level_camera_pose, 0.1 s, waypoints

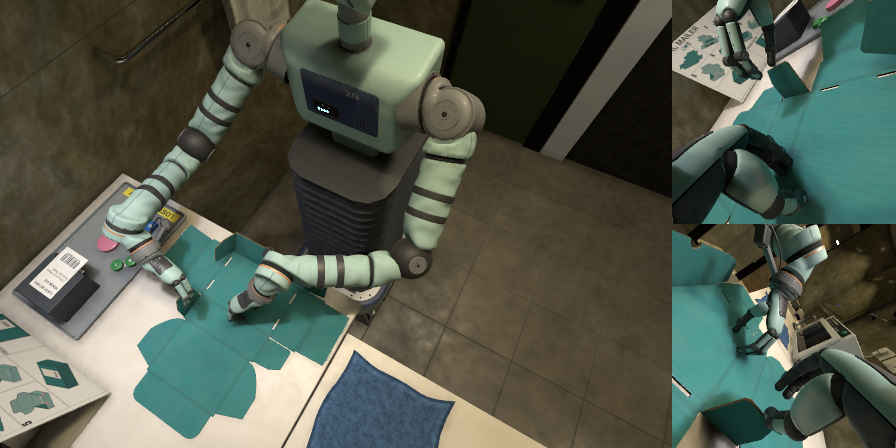R -374 856 299, 7 93 -37, 77 -29 -57, 21, tips 13 27 103, 17 61 105, 4 61 105. L -235 922 281, -1 100 0, 91 1 41, 27, tips 13 -21 104, 18 -61 105, 4 -60 105. Base. Camera 1757, -2 87 49, 100 2 0
R406714325507593463577471443021t500500500i500500500m500500500 L441731320499600500591501541027t500500500i500500500m500500500 B500500500

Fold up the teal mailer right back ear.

R396721330508593464577471443027t501493501i500499500m499500500 L442733320500600501591500542042t502514501i501497501m500499500
